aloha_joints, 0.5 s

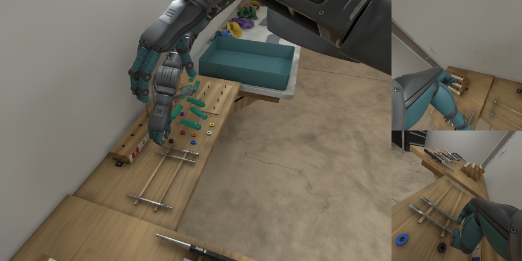R joints -3 55 -33 114 37 -41 10, 408 -237 36, -1 1 -100, 84 54 0, 4, tips 17 33 107, 18 61 108, 7 43 74, -10 40 66. L joints 91 23 -78 108 58 -96 79, 514 -7 422, 0 0 -100, -100 0 0, 96, tips 15 12 123, 21 -106 124, 4 -106 125, -13 -107 122. Torso joints 617. Base. Camera 733 369 667, -46 -60 -65, -79 61 0
[1.591, 0.403, -1.358, 1.878, 1.009, -1.683, 1.379, 1.00, 0.015, 0.012, 0.123, 0.021, -0.106, 0.124, 0.004, -0.106, 0.125, -0.013, -0.107, 0.122, -0.055, 0.965, -0.577, 1.991, 0.646, -0.712, 0.172, 0.05, 0.017, 0.033, 0.107, 0.018, 0.061, 0.108, 0.007, 0.043, 0.074, -0.010, 0.040, 0.066, 0.617, 0.000, 0.000, 0.000]

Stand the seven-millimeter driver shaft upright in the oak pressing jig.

[1.591, 0.404, -1.358, 1.878, 1.009, -1.683, 1.379, 1.00, 0.015, 0.012, 0.123, 0.021, -0.106, 0.124, 0.004, -0.106, 0.125, -0.013, -0.107, 0.122, -0.055, 0.946, -0.591, 1.954, 0.635, -0.688, 0.157, 0.04, 0.017, 0.033, 0.107, 0.018, 0.061, 0.108, 0.007, 0.043, 0.074, -0.010, 0.041, 0.065, 0.617, 0.000, 0.000, 0.000]
